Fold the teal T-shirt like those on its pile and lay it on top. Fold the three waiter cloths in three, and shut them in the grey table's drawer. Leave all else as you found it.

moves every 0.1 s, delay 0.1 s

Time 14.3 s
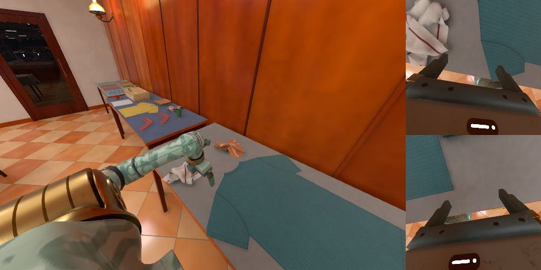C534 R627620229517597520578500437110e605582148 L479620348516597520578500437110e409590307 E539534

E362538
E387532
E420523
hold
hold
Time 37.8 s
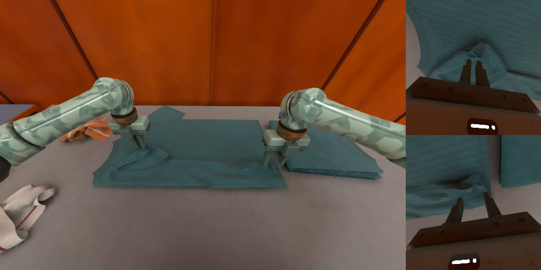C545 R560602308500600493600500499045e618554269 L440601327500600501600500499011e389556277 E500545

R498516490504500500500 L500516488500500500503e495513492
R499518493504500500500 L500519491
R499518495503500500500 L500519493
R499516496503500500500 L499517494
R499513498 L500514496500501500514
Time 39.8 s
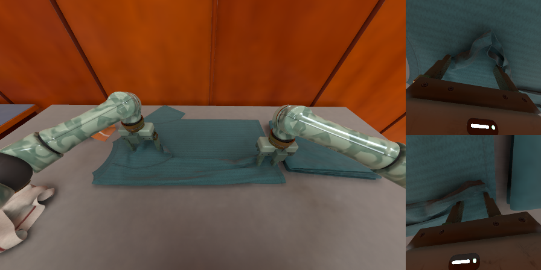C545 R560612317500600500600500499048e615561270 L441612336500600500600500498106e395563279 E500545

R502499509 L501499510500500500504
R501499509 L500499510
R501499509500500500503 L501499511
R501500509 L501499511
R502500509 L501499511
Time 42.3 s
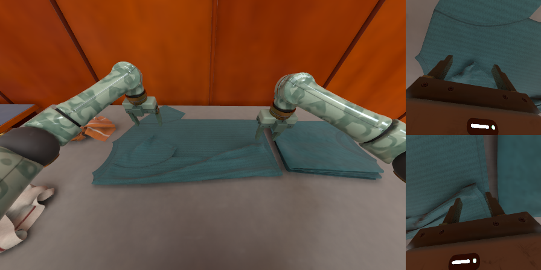C545 R561598335500600506600500499051e609555278 L441597358500600509600500498090e408555289 E500545

R494511482495500500500
R495514483496500500500
R496516485497500500500
R497518488
R497518491
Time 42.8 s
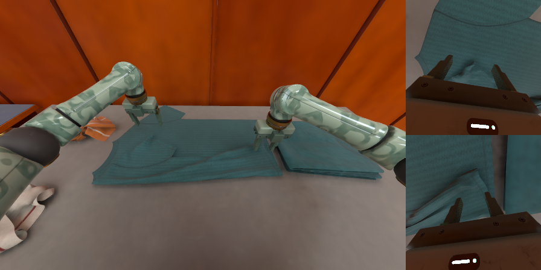C545 R559606327500600500600500499051e610558276 L441597358500600509600500498090e408555289 E500545

R498517495
R499514496
R500509496
R501502494
R501499493500500500497
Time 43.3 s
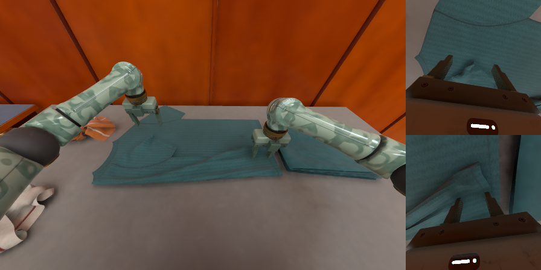C545 R558612325500600500600500499051e611561274 L441597358500600509600500498090e408555289 E500545

R501499492500500500496
R502500490500500500509
R502500489
R502500488
R502499488e505502493
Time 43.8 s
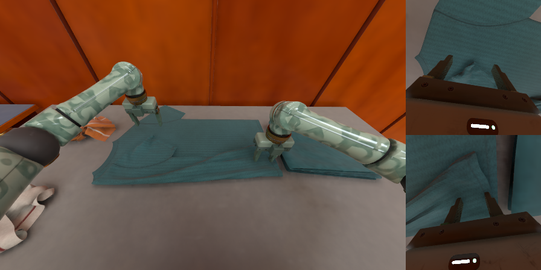C545 R559612320500600500600500499050e613561272 L441597358500600509600500498090e408555289 E500545

R502499487
R502499487
R502500487
R502500487
R502500487
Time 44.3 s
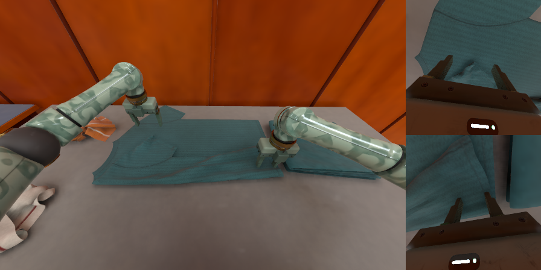C545 R560613313500600500600500499050e617561268 L441598358500600509600500498090e408555289 E500545

R502499487
R502499488
R501500489
R501500490
R501500491
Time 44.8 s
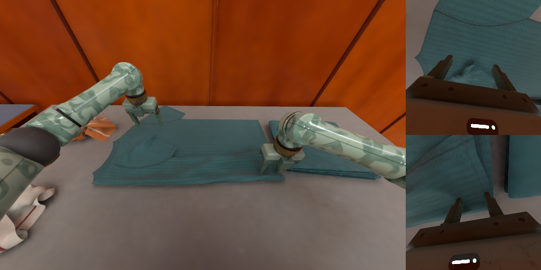C545 R561613308500600500600500499050e620561265 L441598358500600509600500498090e408555289 E500545

R502500492
R502498494
R501493496
R500487498
R500481500
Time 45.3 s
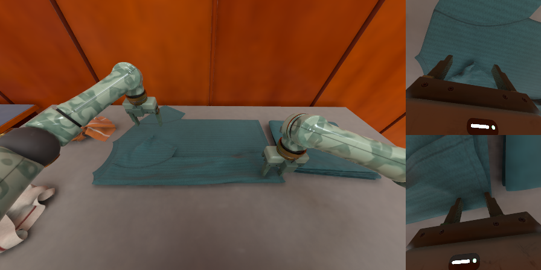C545 R561610305500600500600500499050e621559264 L441598358500600509600500498090e408555289 E500545

R500478501
R500477505501500500500
R501477511503500500500
R501479516504500500500
R502481519504500500500
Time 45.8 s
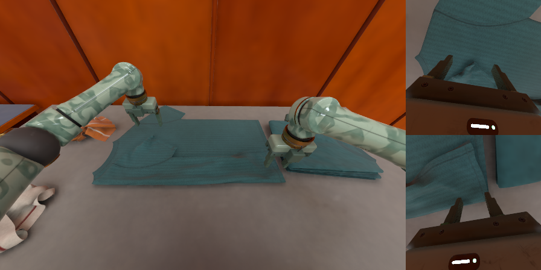C545 R562599309500600504600500499050e621553266 L441598358500600509600500498090e408555289 E500545

R502485519504500500500
R502489516504500500500
R501494509
hold
hold
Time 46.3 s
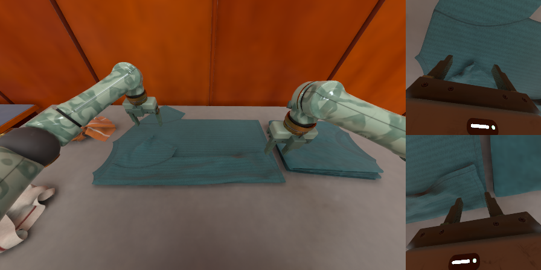C545 R562594316500600508600500499050e620551268 L441598358500600509600500498090e408555289 E500545

hold
hold
hold
R500499499
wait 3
R500499508502500500500 L500499506503500500495
R500499517503500500500 L501499512506500500489e504506501
R500500524504500500500 L502500517509500500500
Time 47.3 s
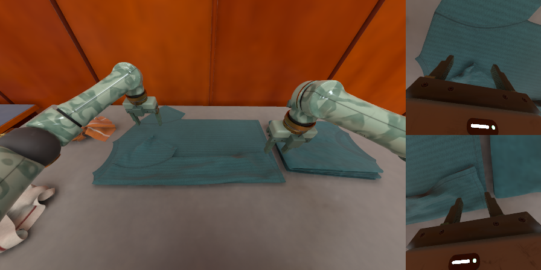C545 R562594319500599510600501499050e619552269 L441598360501599513600500498079e409556290 E500545

R501500528505500500497 L502500520510500500493
R501500532506500500500e488510510 L502499523512500500500
R501500535507500500500 L502500525513500500493
R501501539507500500500 L502501527514500500500
R501501541508500499500 L503500529514500500493
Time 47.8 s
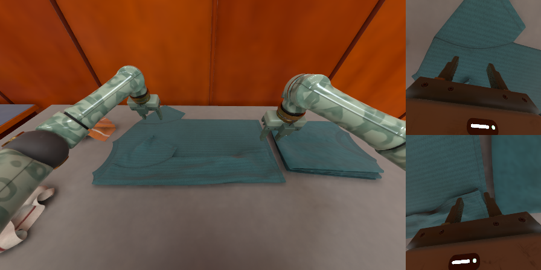C545 R563594336499598519600501499047e612556274 L442598372500594533600500499065e412558290 E500545

R502502542508501499500 L504500530515500500500
R502502543508501500497 L504500530515500500495
R502503543509500500500 L503501530514500500500
R501504543509500500500 L503502530514500499496
R502506541509500500500 L503505529513500500500
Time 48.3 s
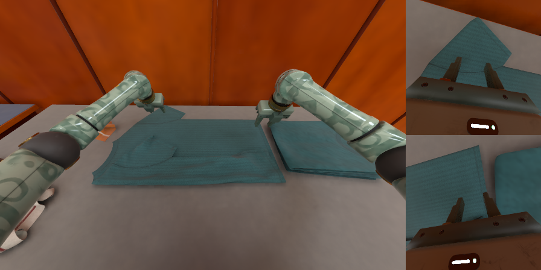C545 R564596359500595532600500499044e602559281 L444599388501584555600500499049e417560291 E500545

R502508539508500500497 L503507527512501500500
R502512536508500500500 L504509526512500500500
R501515534508500500500 L503510524511500499496
R501516530507500499500 L503511521509500500500
R502515526507500499500 L503510519508500500500
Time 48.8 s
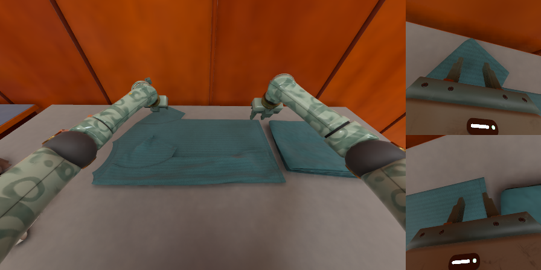C545 R565603377500590543600500499041e592562286 L446604402501572569600500498045e427561293 E500545

R501512522506500500500 L503509516506500500500
R501510518505500500500 L502507512505500500500
R501505511 L501503507
hold
L500499500501500500500
